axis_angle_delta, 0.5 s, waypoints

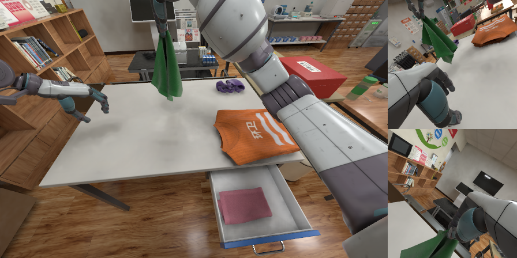R 859 56 1228, 35 13 -93, 87 32 38, 0, tips 20 48 155, 25 65 155, 6 62 155. L 661 357 993, 5 -7 -100, -63 77 -9, 53, tips 22 -21 153, 30 -94 155, 6 -94 154. Base. Head -6 49. Camera 225 -8 1351, 66 -6 -75, -10 -100 0

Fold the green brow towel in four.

right position: 0.0 0.0 0.0; thumb: 0.4 3.3 -1.3; index: 0.4 -2.2 -0.9; middle: 0.1 -0.9 -0.5
left position: 0.0 0.0 0.0; gripper: 5.2; thumb: 0.0 0.0 0.0; index: 0.0 -0.1 0.0
base: 0.0 0.0 0.0
head: 0.0 0.1
